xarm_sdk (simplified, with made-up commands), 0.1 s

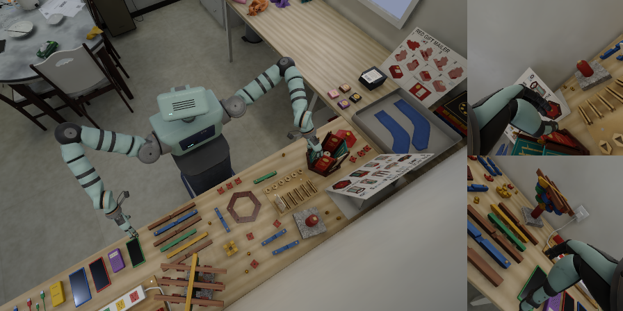R 315 -459 954, 0 0 -100, 100 0 0, 81, tips 13 -10 103, 18 89 104, 3 90 105. L 470 436 1026, 12 4 -99, -97 -19 -12, 20, tips 12 -23 105, 18 -55 105, 3 -56 106. Base. Camera 737 -109 2052, -40 19 -90, 50 86 -4
right.set_servo_cartesian([314.5, -459.4, 954.5, -179.8, -0.1, 90.1])
right.set_gripper_position(850)
right.move_thumb(12.6, -10.3, 103.3)
right.move_index(17.8, 89.0, 104.3)
right.move_middle(3.4, 89.6, 105.3)
left.set_servo_cartesian([470.4, 436.2, 1025.9, -173.0, 1.0, -78.9])
left.set_gripper_position(212)
left.move_thumb(12.0, -22.8, 104.9)
left.move_index(17.7, -55.5, 105.3)
left.move_middle(3.5, -55.6, 105.8)
base.move(0.0, 0.0, 0.0)

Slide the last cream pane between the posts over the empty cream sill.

right.set_servo_cartesian([314.5, -459.5, 954.5, -179.8, -0.1, 90.1])
left.set_servo_cartesian([479.2, 414.5, 1024.3, -173.6, 1.1, -88.4])
left.set_gripper_position(214)
left.move_thumb(12.2, -22.7, 104.8)
left.move_index(17.7, -55.6, 105.3)
left.move_middle(3.5, -55.7, 105.7)
base.move(-0.1, -0.2, 0.0)
